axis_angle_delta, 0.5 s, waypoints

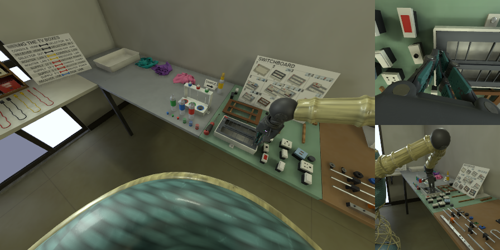R 567 -217 58, 11 -6 -99, 50 87 0, 8. Base. Camera 122 24 601, 60 20 -77, 31 -95 0

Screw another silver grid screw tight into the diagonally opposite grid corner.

position: -1.6 -1.0 -0.1; rotation: -0.01 0.00 -1.00 60.0; gripper: 0.0
base: 0.0 0.0 0.0
